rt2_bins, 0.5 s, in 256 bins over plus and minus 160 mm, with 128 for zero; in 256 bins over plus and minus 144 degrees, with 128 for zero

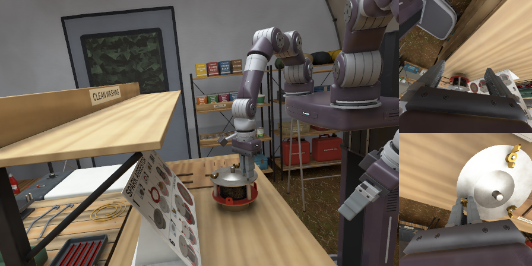R 387 133 929, 0 1 -100, 51 -86 0, 13. L 212 437 968, 24 -43 -87, 86 50 -1, 94. Base. Camera 554 886 1271, -2 -97 -23, -99 5 -10

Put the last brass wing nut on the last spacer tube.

0 128 128 119 128 128 128 255 128 128 128 128 128 128 0 128 128 128
